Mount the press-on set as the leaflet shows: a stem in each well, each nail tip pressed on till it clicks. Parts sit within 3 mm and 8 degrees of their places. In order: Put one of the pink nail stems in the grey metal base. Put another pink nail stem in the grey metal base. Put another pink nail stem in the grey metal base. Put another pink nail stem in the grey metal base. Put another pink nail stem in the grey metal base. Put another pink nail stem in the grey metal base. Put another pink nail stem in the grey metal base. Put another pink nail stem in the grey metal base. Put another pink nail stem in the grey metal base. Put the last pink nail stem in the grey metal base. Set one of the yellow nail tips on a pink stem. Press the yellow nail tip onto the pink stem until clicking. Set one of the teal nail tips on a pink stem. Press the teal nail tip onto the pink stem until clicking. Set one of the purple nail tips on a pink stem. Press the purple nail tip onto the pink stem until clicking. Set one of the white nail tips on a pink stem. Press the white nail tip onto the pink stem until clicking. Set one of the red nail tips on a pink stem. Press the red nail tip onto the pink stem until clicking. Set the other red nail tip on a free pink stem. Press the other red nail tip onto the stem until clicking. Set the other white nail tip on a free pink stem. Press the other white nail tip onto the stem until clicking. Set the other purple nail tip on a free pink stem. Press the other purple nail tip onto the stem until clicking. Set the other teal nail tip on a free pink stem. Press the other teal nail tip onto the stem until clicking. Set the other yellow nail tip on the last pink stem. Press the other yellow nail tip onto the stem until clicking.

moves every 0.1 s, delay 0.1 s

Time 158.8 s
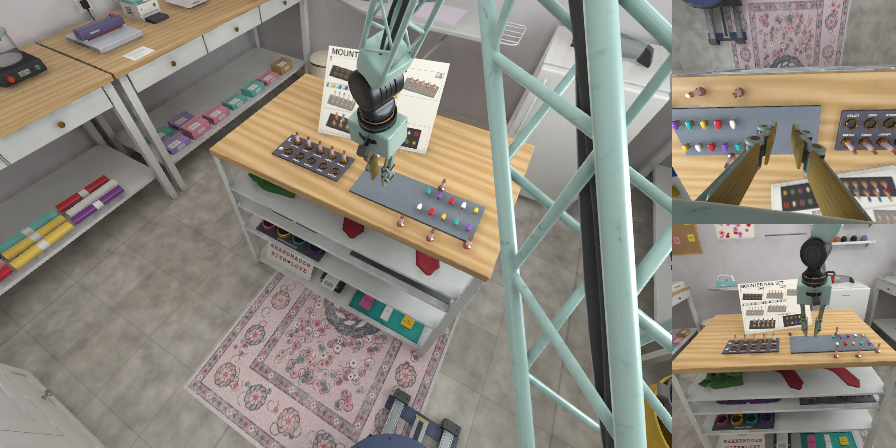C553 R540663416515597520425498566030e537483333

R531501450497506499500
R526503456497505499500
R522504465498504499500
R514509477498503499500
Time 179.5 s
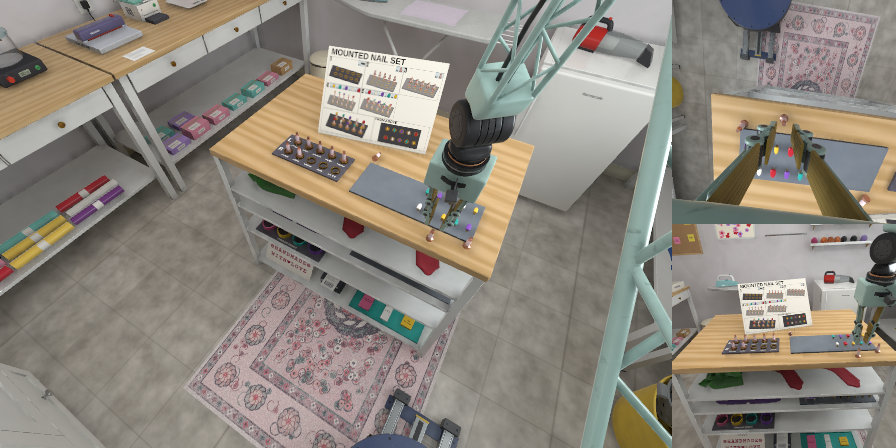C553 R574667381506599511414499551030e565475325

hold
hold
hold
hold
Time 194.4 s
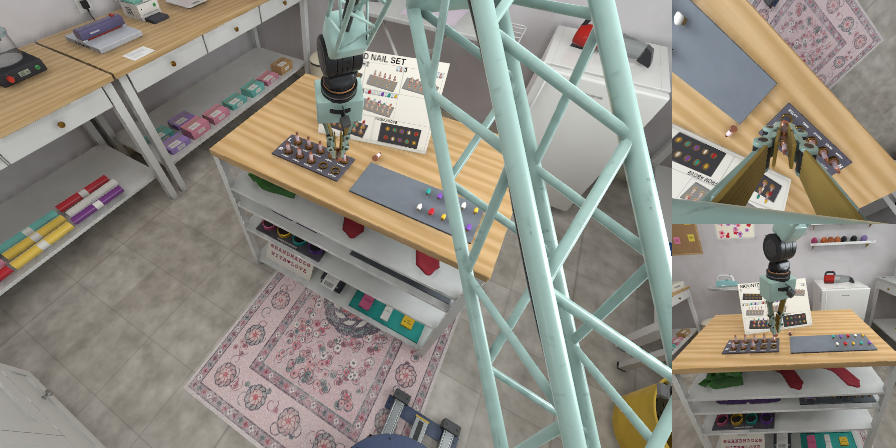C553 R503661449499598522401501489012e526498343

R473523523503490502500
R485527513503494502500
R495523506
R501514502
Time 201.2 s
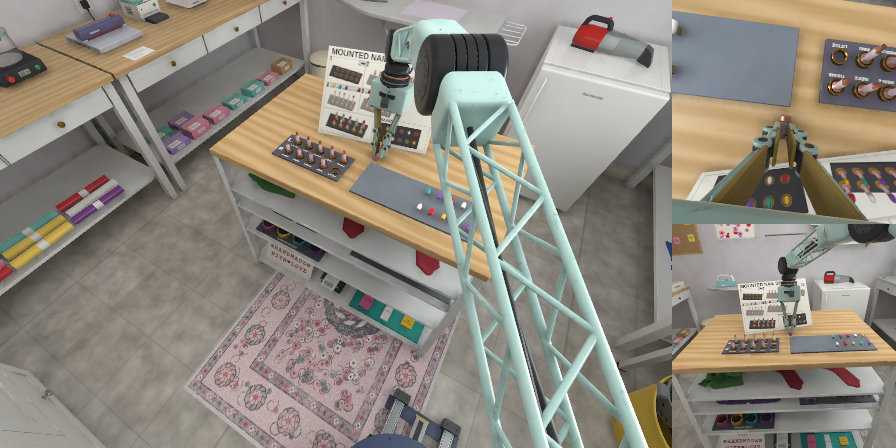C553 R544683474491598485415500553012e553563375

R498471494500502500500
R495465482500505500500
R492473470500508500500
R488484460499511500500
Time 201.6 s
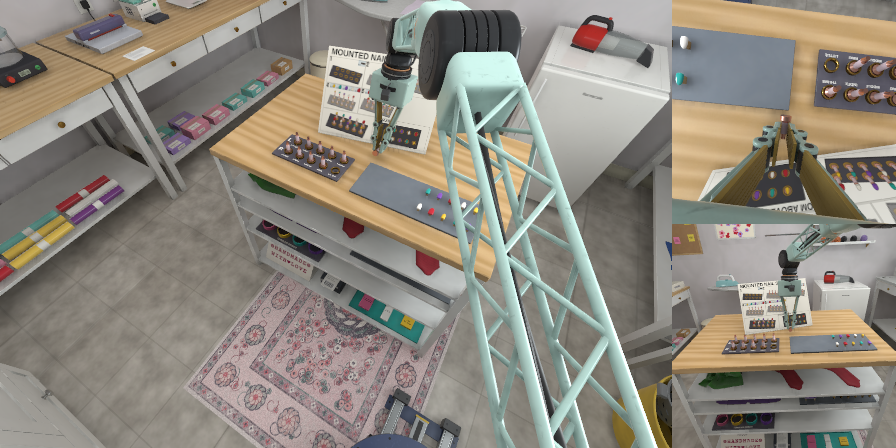C553 R543675472490599486417499556012e553551372

R486490454499512500500
R485498451498513500500
R486499449498513500500
R486500451498513500500
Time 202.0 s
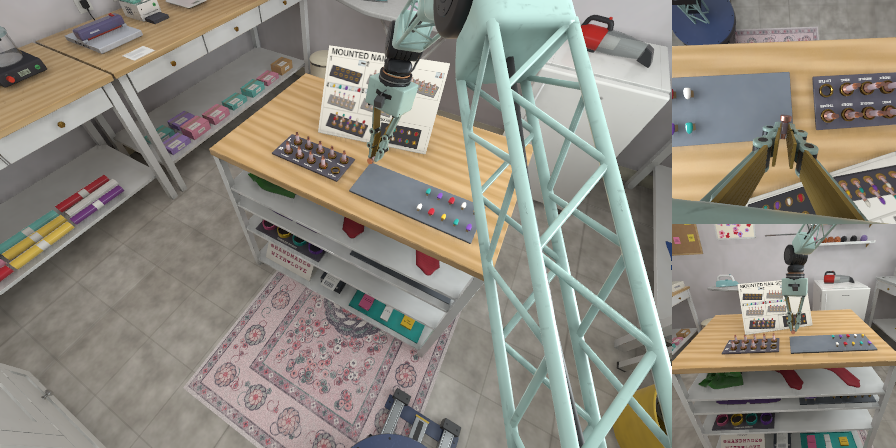C553 R536671451488599490430498571012e550519360

R487502455497512500500
R490510468497509500500
R495519483
R498523495498501501500
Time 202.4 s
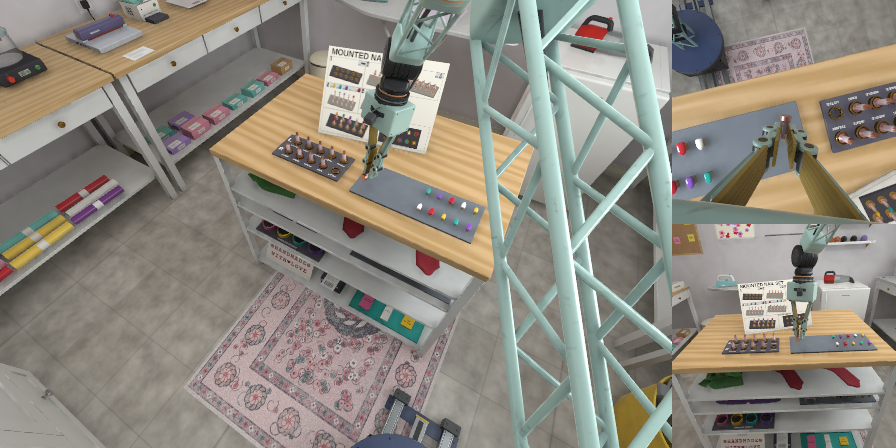C552 R532673435486599492442499581012e548511355

R500519500
R500512501
R500510500
R500507500
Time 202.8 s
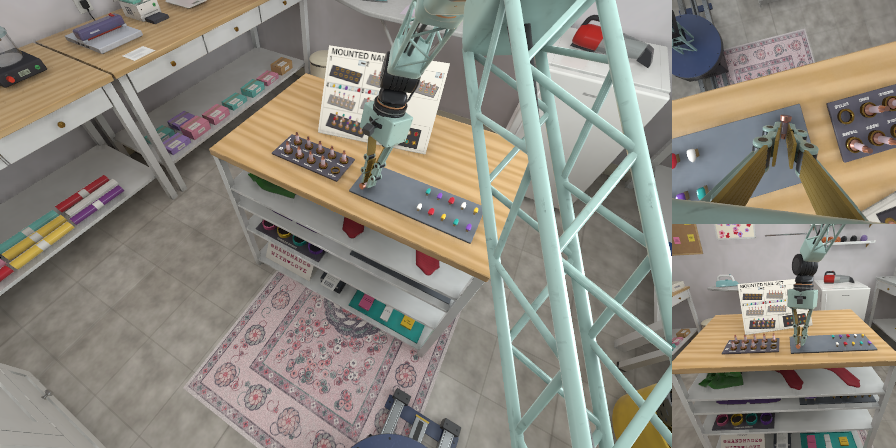C553 R531680434485598490442500581012e548516358

hold
hold
R500501500500500500518
hold
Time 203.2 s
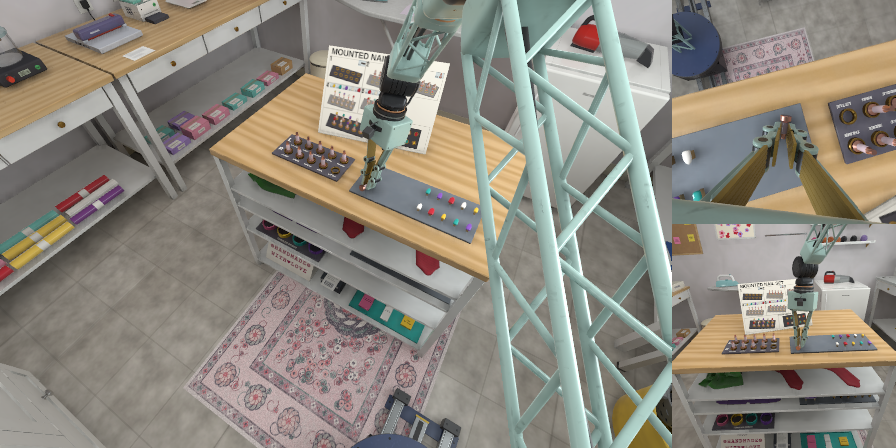C553 R532682434486598490442500581012e548516358

hold
hold
hold
hold
R500491500497500503500
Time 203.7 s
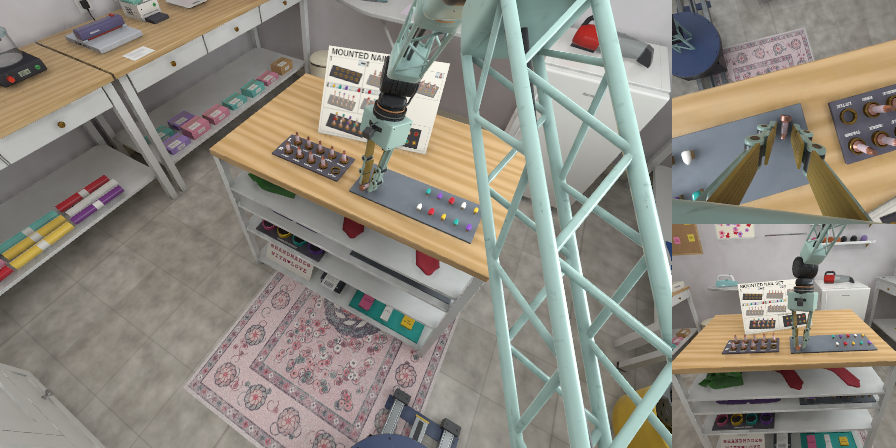C553 R532682434485598490442500581030e548516358

R500483500494500507500
R501483501492500512500
R501490501489500515500
R502495501488500517500
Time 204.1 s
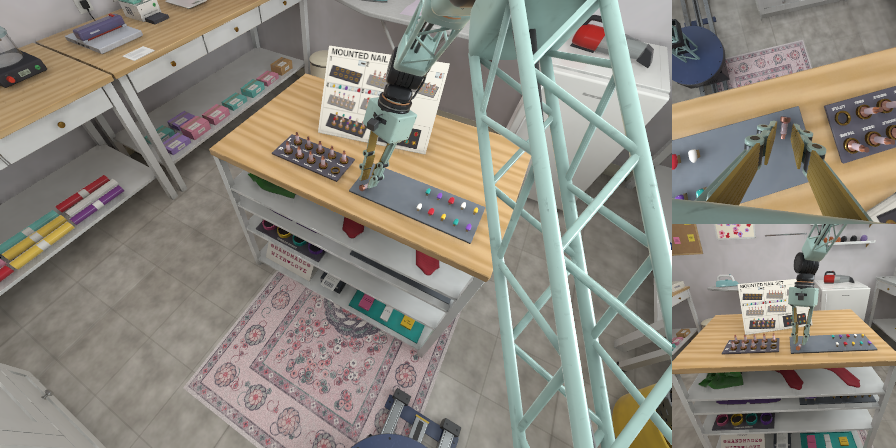C553 R532677434478596484442500581030e552518359

R502496501487501518500
R502496501488501519500
R502497501488500519500
R501498500487500519500
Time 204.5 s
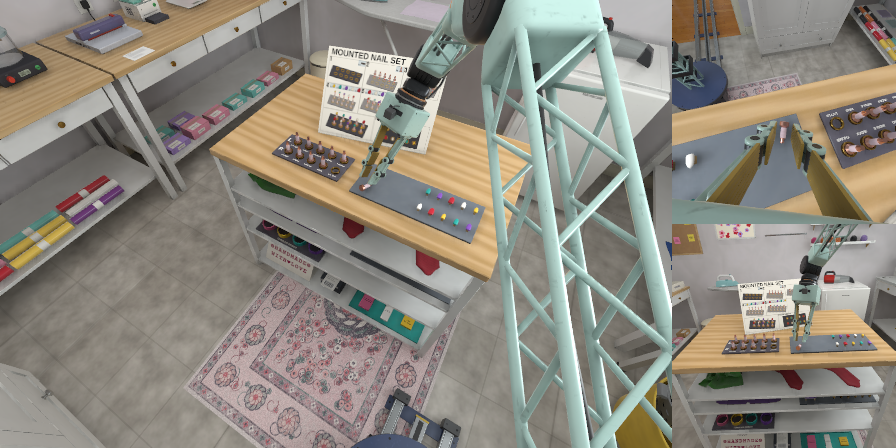C553 R532674435458585469442501581030e563532366

R501498501487501518500
R501498501489501517500
R501498500491501515500
R501499499493500512500
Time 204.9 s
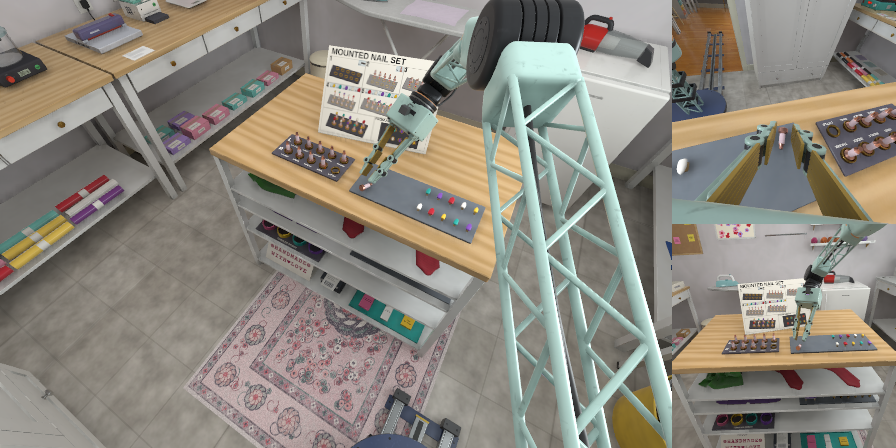C553 R533673435441568457442501581030e572552372

R500500500494500508500
R500500500496501505500
hold
hold
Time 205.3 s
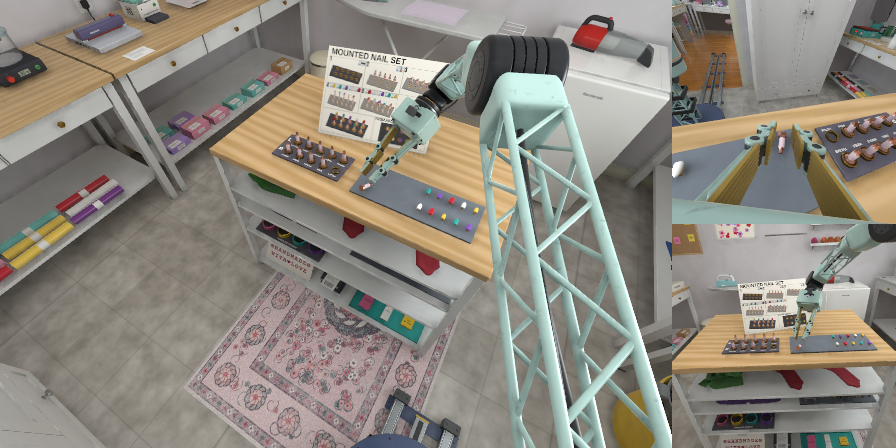C553 R533672435434558452441501581030e575563374

R500500499500500501500
hold
hold
hold
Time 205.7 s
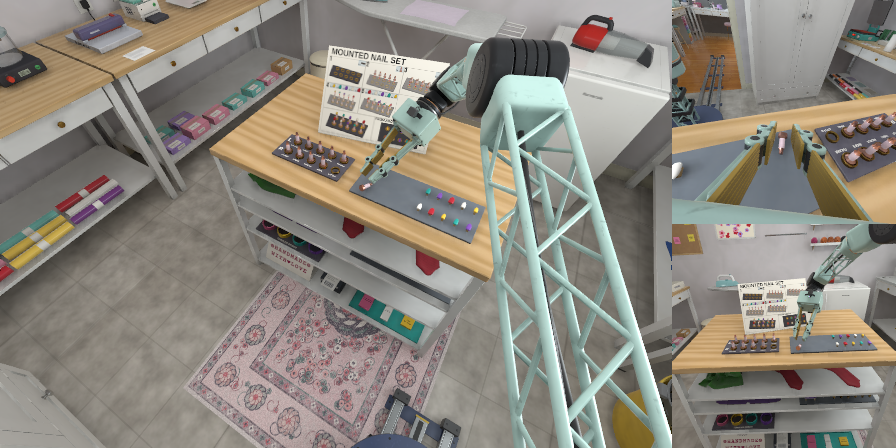C553 R533672435433557452442500581030e576564374

R500508500
R499515501
R499520501
R500517500
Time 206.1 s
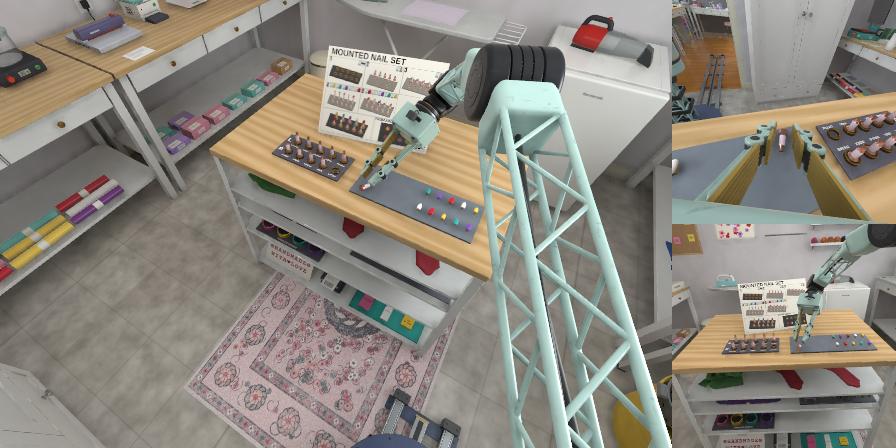C553 R532676435433557452442500581030e576566374

R500514499
R500509500
hold
R500502500
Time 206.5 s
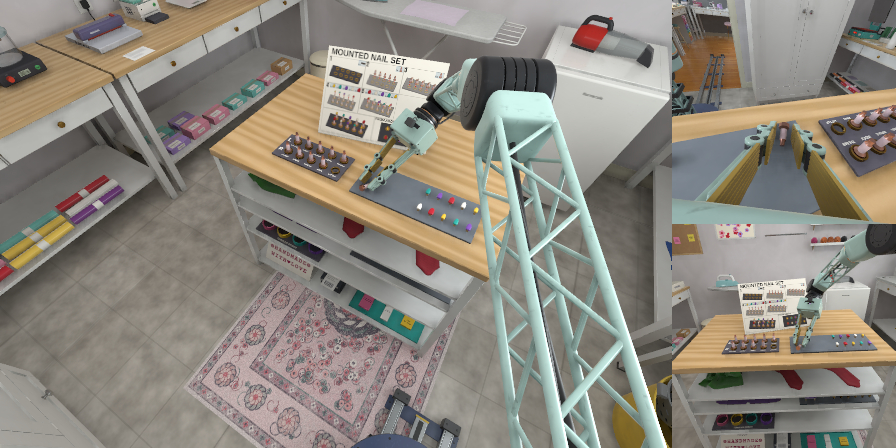C553 R533681435433557452442500581030e576572375

R500501500500500500470
hold
hold
hold
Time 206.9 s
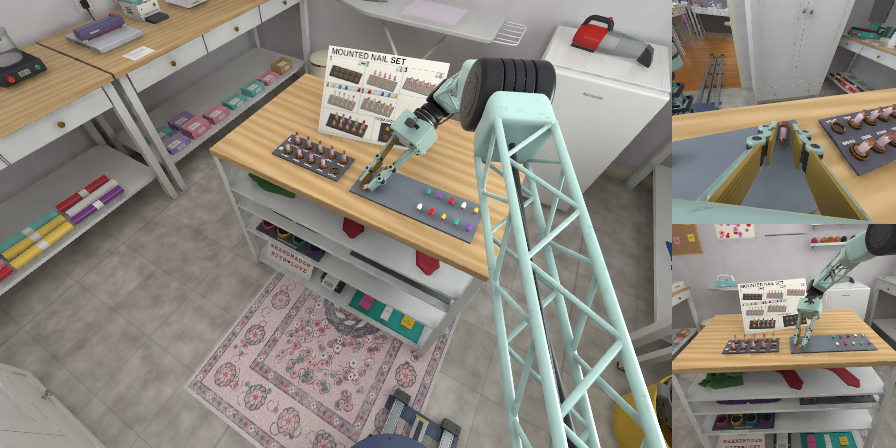C553 R533682435433557452442500581020e576572375

hold
hold
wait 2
R500483500
R500465500501500499500
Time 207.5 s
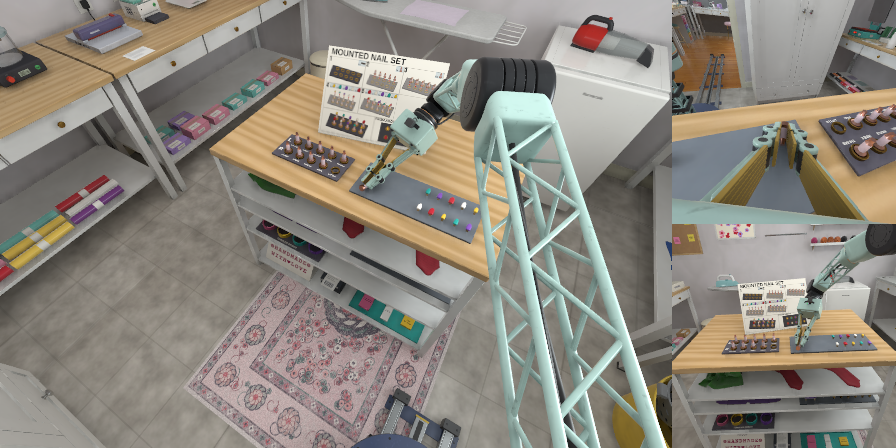C553 R533682435433557452442500581012e576572375

R497455501504499494500
R492459503507499489500
R488470504510498485500
R488480505511497484500
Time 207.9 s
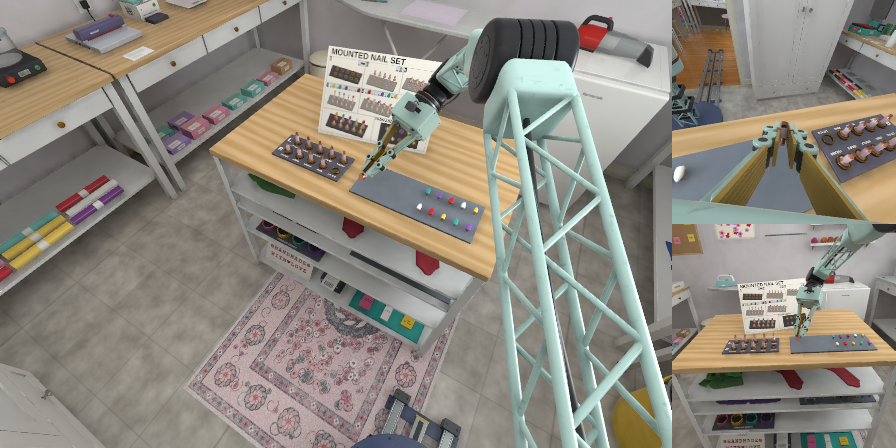C553 R530665435438565456442500582012e571547370

R487490506512497483500
R487494506512498483500
R487495505513498482500
R487496505513498482500
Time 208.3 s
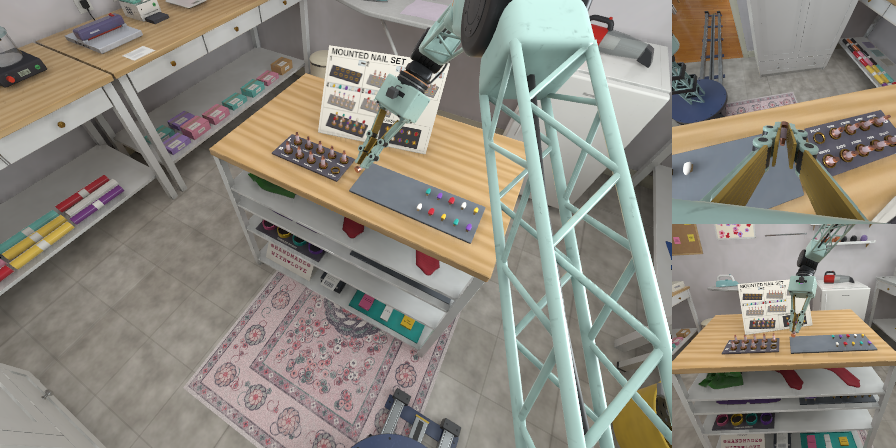C553 R526661437453581465440500580012e562533366

R487498506514498482500
R487499506514498483500
R487499505513498483500
R487499505513498483500
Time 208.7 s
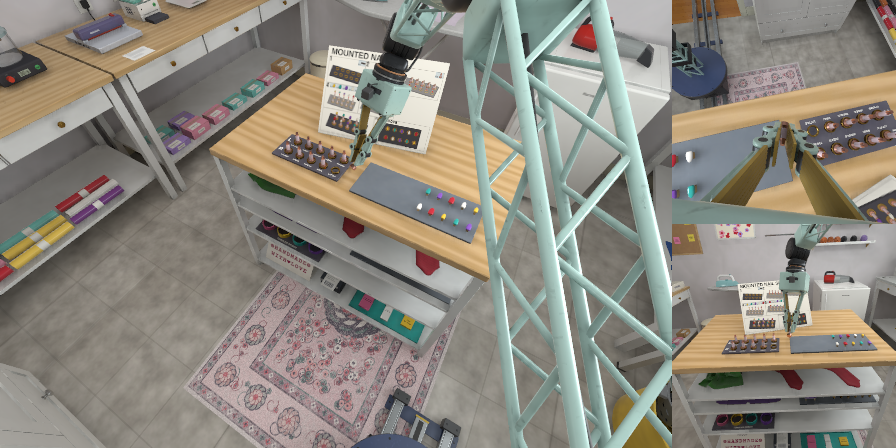C553 R520661440476595482437499578012e545514356

R487500505513498483500
R487499505514498483500
R486500505514498483500
R486499505514499483500
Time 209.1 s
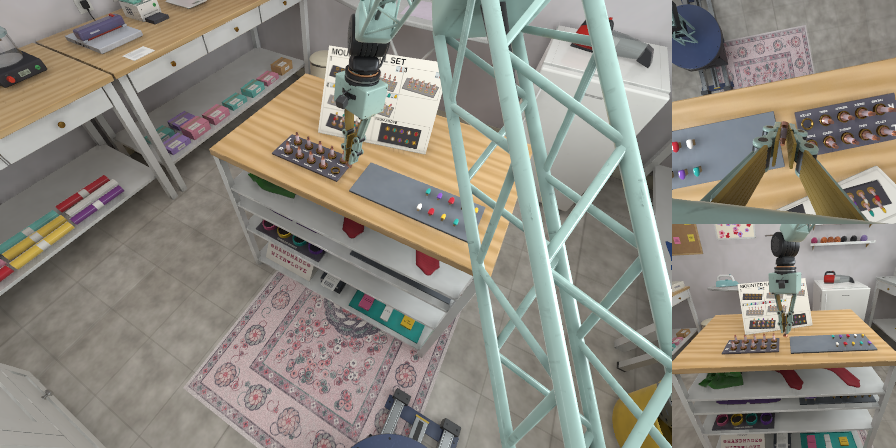C553 R516661442495600496436500577012e534507351

R486500505514499483500
R487500505513498484500
R486500505514498484500
R487502505514498484500
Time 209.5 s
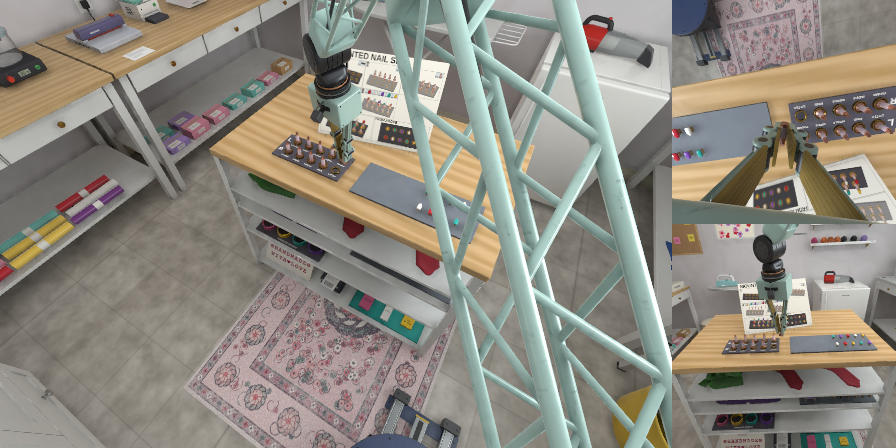C553 R510660444518597517433500575012e517501343

R486504505514499483500
R487506505514499483500
R487510505515499484500
R487513505515498485500
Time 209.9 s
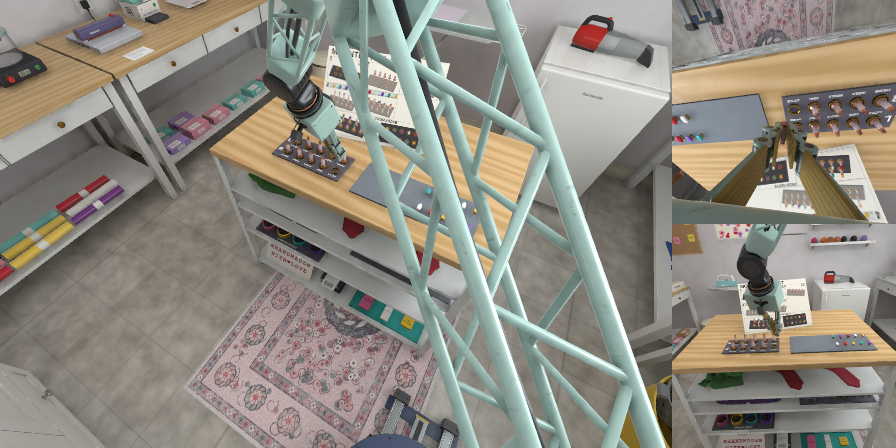C553 R505662446535588532432500574012e506504341

R488519505513498487500
R491524504510499489500
R496523502506500493500
R499518501
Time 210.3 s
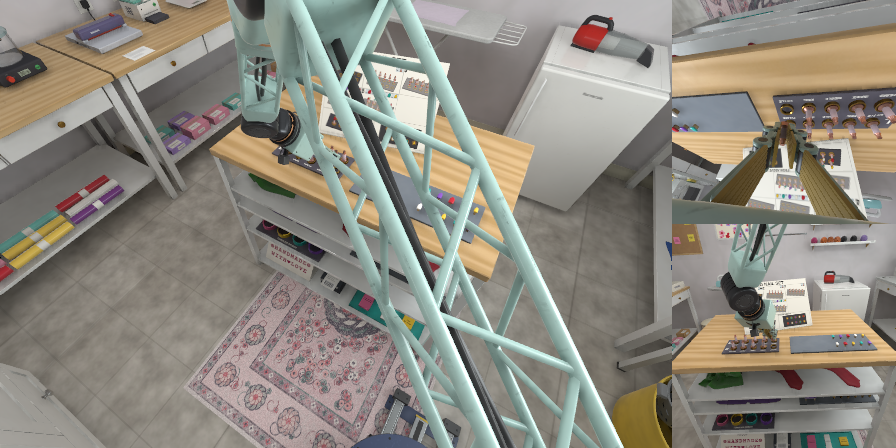C553 R500669448548574546431500572012e493514342

R501510500
hold
hold
R500500500500500500500
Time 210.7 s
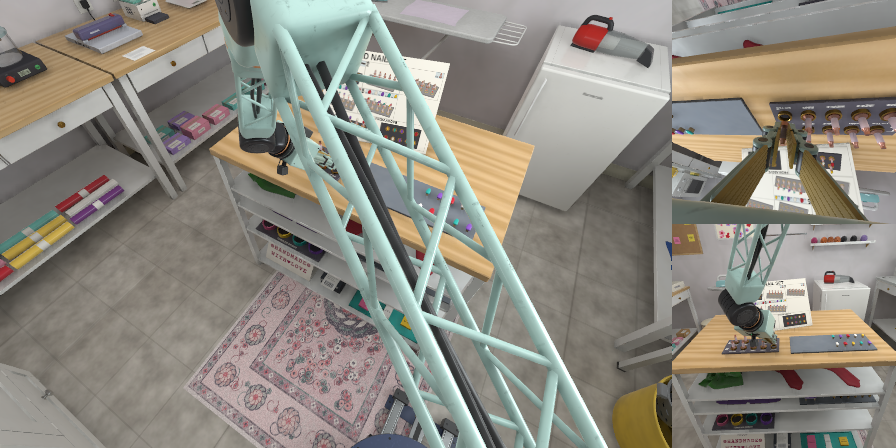C553 R500673448550572548431500572012e490519344

hold
hold
R501505500
R501510500
